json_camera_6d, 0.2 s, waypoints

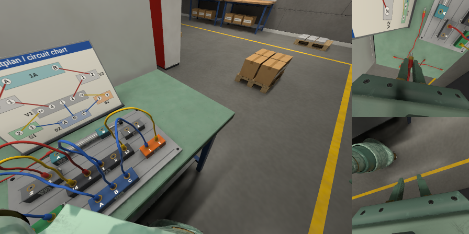R 444 144 301, -1 67 74, 81 -44 40, 34. L -616 -18 274, -16 78 60, 74 50 -45, 13. Base. Head 12 47. Camera 497, 0 -68 -74
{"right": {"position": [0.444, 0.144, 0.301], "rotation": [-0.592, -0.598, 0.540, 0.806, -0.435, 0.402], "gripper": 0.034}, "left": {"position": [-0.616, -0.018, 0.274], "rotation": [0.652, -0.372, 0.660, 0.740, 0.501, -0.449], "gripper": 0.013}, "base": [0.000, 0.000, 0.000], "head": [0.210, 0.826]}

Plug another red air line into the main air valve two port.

{"right": {"position": [0.444, 0.144, 0.301], "rotation": [-0.592, -0.599, 0.539, 0.806, -0.435, 0.402], "gripper": 0.034}, "left": {"position": [-0.612, -0.023, 0.266], "rotation": [0.671, -0.331, 0.663, 0.718, 0.512, -0.471], "gripper": 0.000}, "base": [0.000, 0.000, 0.000], "head": [0.208, 0.826]}
